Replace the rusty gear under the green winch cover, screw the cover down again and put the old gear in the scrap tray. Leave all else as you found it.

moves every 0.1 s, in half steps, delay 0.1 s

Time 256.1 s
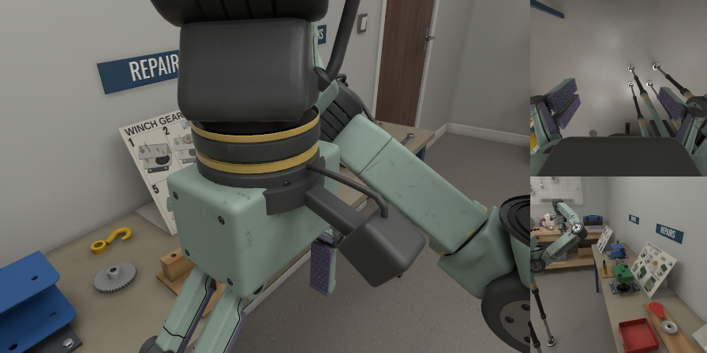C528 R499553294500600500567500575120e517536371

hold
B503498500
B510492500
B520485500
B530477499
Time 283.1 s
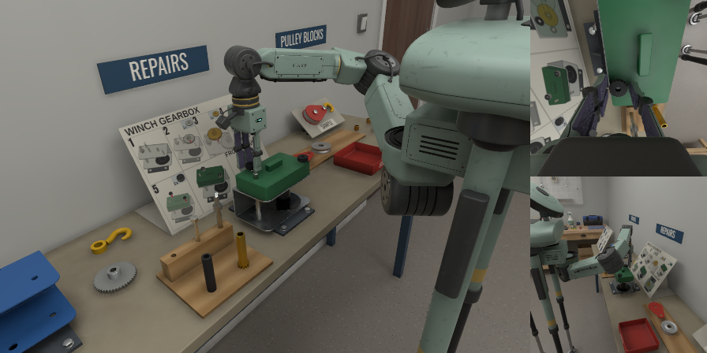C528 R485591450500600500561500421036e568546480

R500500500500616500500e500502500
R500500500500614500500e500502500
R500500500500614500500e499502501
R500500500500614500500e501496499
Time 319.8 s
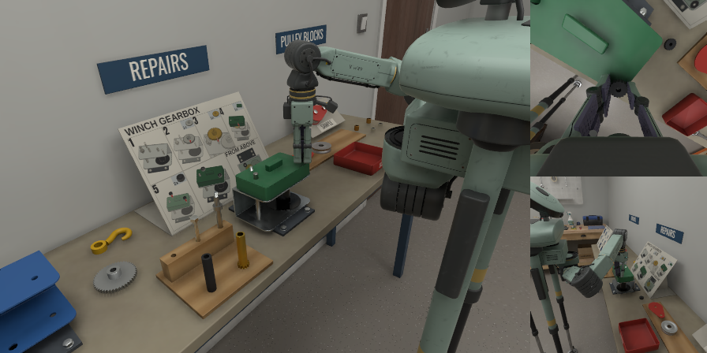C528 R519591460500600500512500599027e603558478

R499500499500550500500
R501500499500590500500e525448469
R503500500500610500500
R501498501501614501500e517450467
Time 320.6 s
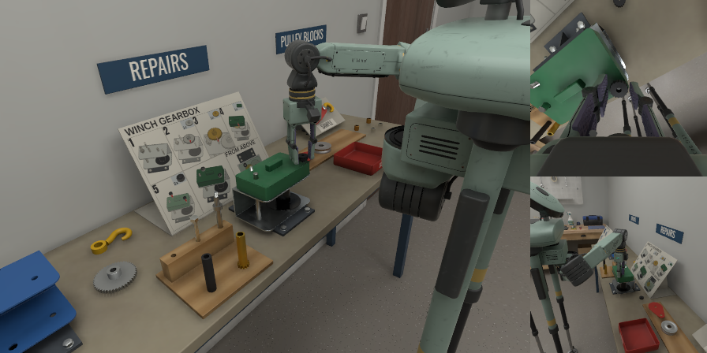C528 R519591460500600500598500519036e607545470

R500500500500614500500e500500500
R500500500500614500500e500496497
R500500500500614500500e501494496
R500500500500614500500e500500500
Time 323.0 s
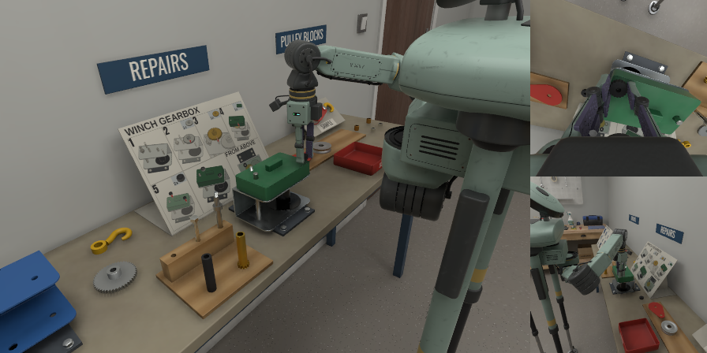C528 R519591460500600500470500405027e604554476

R500500500500386500500e499502501
R500500500500384500500e497504503
R499500501500386500500e500500500
R499500501500384500500e501498499
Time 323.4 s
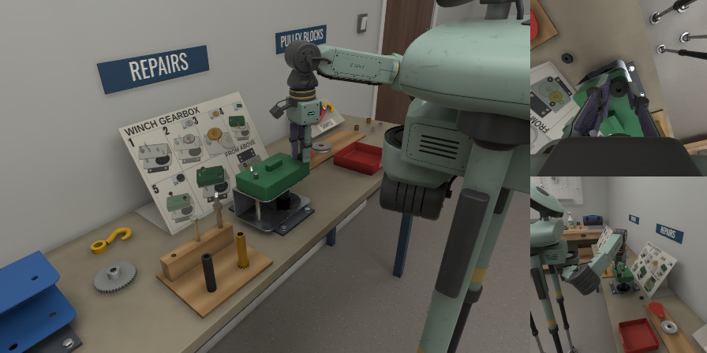C528 R519591459500600500550500414027e604555476

R499500501500386500500e504492496
R499500501500384500500e501496499
R499500501500386500500e500500500
R499500501500386500500e500500500
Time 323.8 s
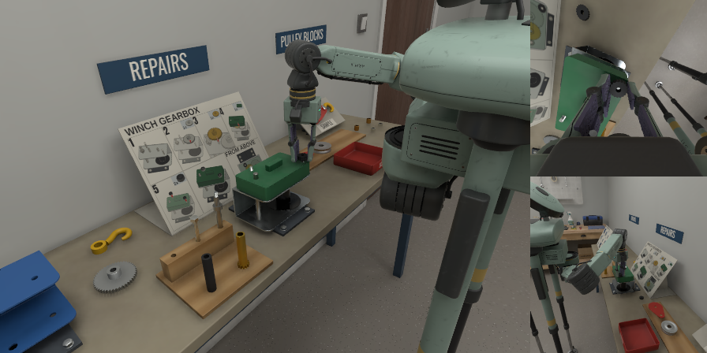C528 R519591459500600500595500469027e605554475

R499500501500384500500e500500500
R499500501500386500500e496502502
R499500501500386500500e497504503
R499500501500386500500e497498500
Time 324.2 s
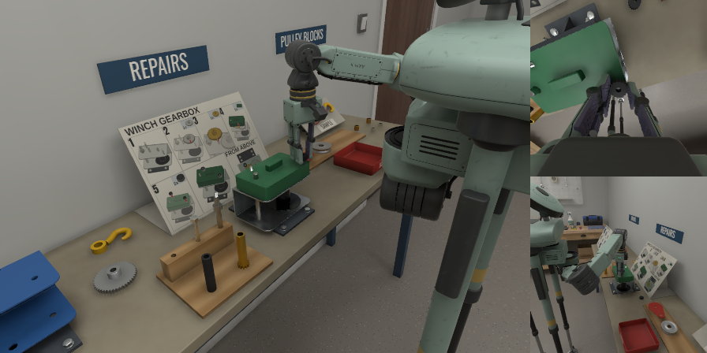C528 R519591460500600500587500549027e605554476

R497500500500384500500e492514509
R497500500500392500500e493512507
R497500500500430500500e499502501
hold
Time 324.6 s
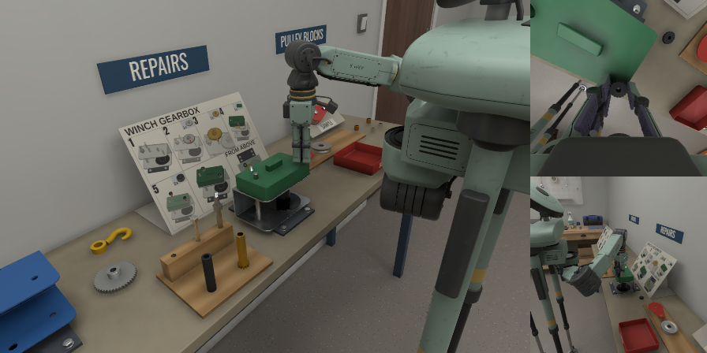C528 R519591460500600500517500599027e604556477

R499500499500496500500
hold
R499500499500500500510
R497500500500502500509
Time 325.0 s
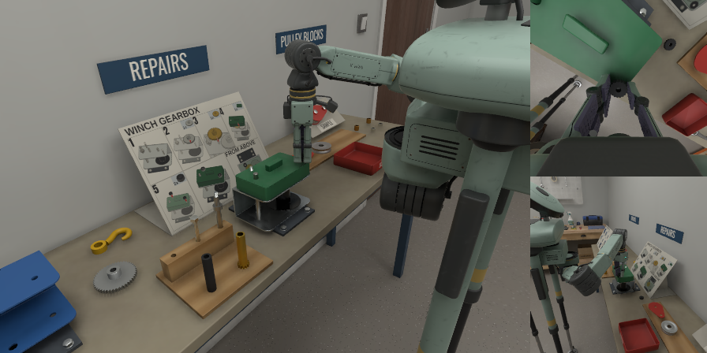C528 R519591460500600500512500599027e604556477

R500500500500512500500
R500500500500550500500
R500500500500590500500e519444466
R500498500500610500500
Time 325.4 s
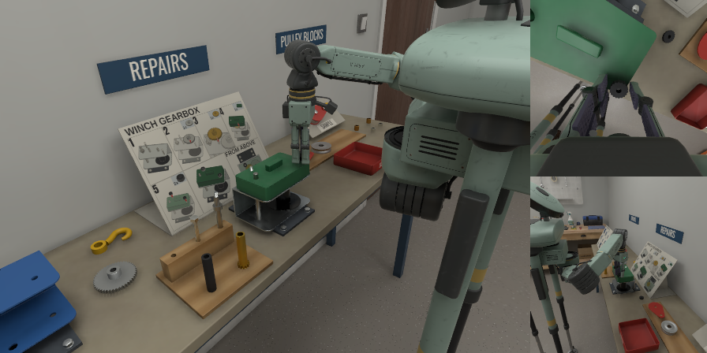C528 R519591460500600500526500596036e604554475

R503498500500612500500e514464475
R501500501500614500500e504494496
R500502500500612500500e499512507
R500500500500616500500e497510506
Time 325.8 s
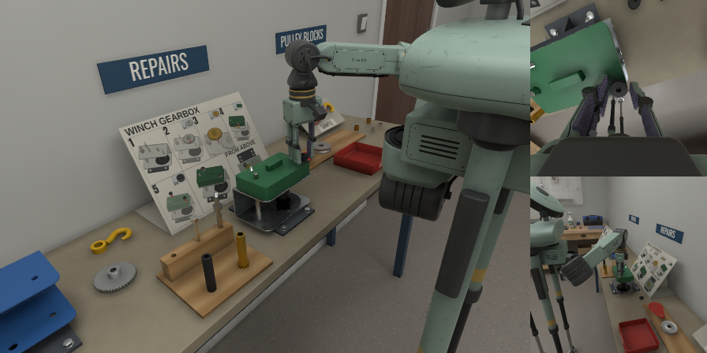C528 R519591460500600500592500539036e607545470

R500500500501614501500e501500499
R500500500501614501500e501494496
R500500500500614500500e501498499
R500500500500614500500e500500500
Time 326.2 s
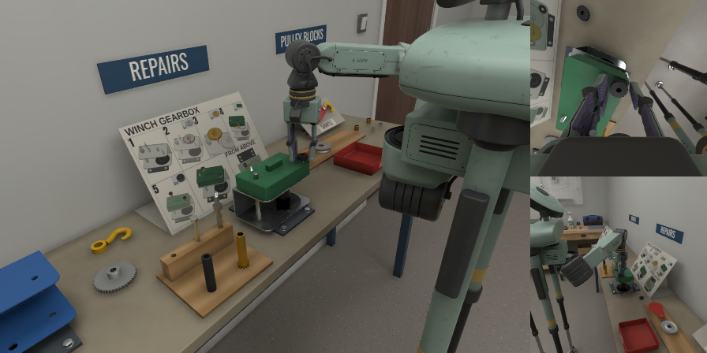C528 R519591460500600500595500469036e607546470

R500500500500614500500e497508506
R500500500500614500500e500504503
R500500500500614500500e501498499
R500500500500614500500e501498499
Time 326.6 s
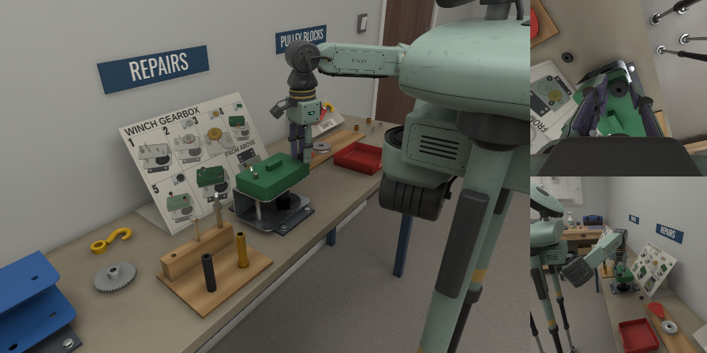C528 R519591460500600500532500405036e607546471

R499500499500606500487e501498499
R500500500500570500500e501498499
R500500500500522500500
R500498500500460500500
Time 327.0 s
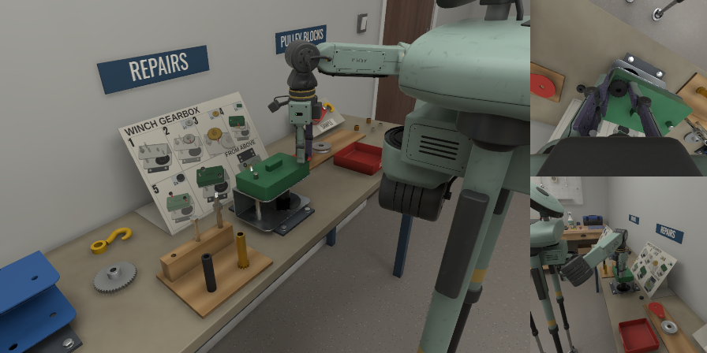C528 R519591460500600500473500404032e607546470

R500500500500412500500
R500500500500390500500e485546529
R500500500500386500500e492524515
R499500501500386500500e497510506
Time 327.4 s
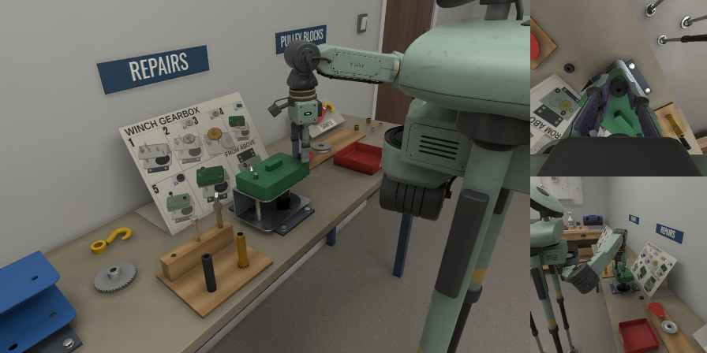C528 R519591459500600500532500405027e605553475

R499500501500386500500e500500500
R499500501500388500500e501498499
R499500501500386500500e499502501
R499500501500386500500e499506504
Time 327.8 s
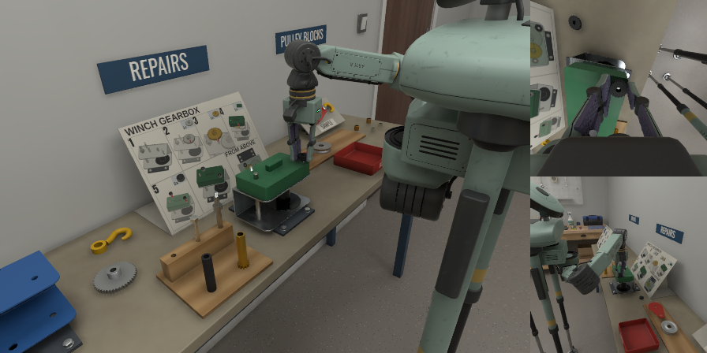C528 R519591459500600500592500460027e604554476

R499500501500386500500e500500500
R499500501500384500500e501498499
R499500501500384500500e503490494
R499498501500384500500e500494497
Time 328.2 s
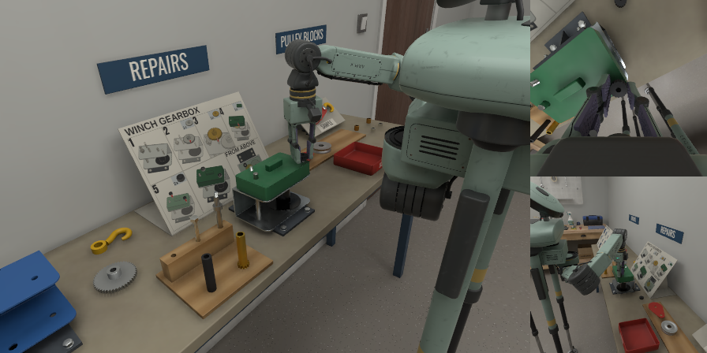C528 R519591460500600500595500530027e604555476

R499498501500384500500e497500500
R500496500500384500500e491518510
R500496500500392500500e493512507
R499498499500430500500
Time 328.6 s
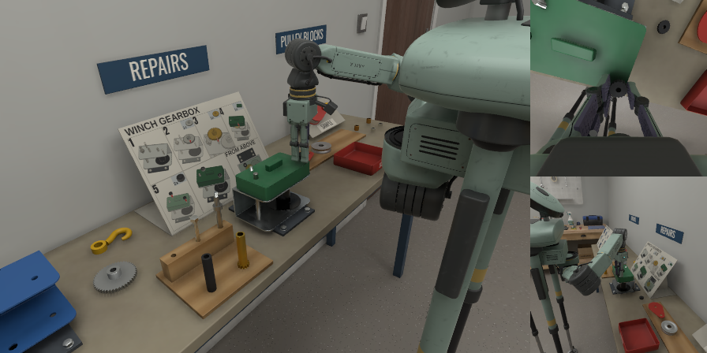C528 R519590460500600500533500594027e604555476

R500500500500474500500
R500500500
hold
R500498500
R500482500500506500500
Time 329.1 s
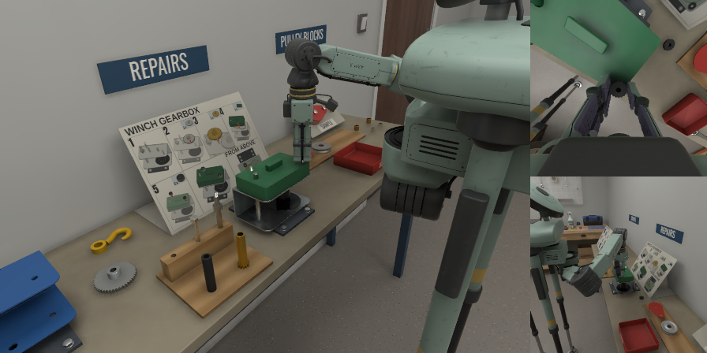C528 R519590460500600500513500599027e603557477

R500466506500512500500
R504458525500524500500e506468484
R508460551499534499500e513470482
R514474574499544499500e516478482
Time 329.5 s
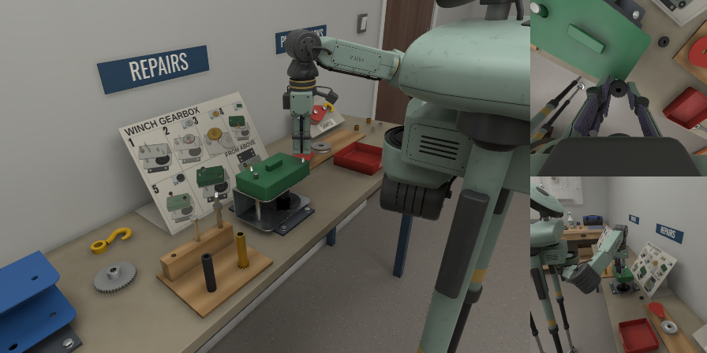C528 R519584462499600500522500598027e604553475

R516494590501552499500
R515526588503552500500
R513554573503546500500
R509582553501532501500
